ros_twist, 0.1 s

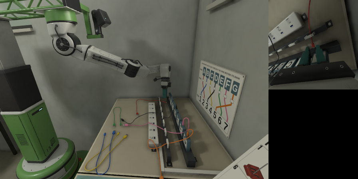R 895 267 82, -3 -21 -98, 31 93 -21, 22. Base. Camera 751 -680 514, -10 93 -36, 99 9 -6

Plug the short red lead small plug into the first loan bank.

twist: {linear: {x: -0.018, y: -0.018, z: -0.083}, angular: {x: 0.16, y: -0.22, z: 0.05}}
gripper: {position: 0.022}
cmd_vel: {linear: {x: 0.000, y: 0.000}, angular: {z: 0.00}}
